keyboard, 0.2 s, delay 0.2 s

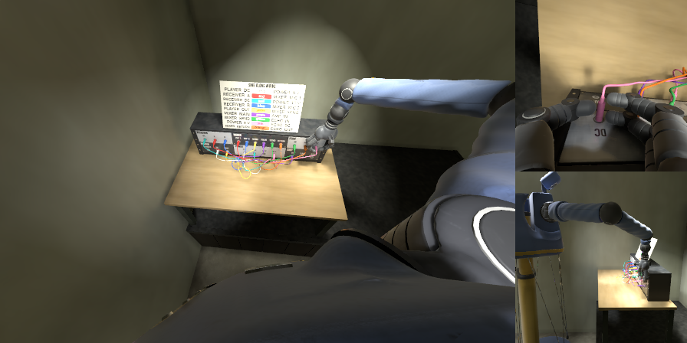R 339 713 690, -12 99 3, -99 -12 1, 14, tips 0 -19 158, 15 18 159, -15 18 160. Head -19 53. Camera 852, 0 80 60, 100 -1 0

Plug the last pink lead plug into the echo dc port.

> r19 s17 e1 l1 z7
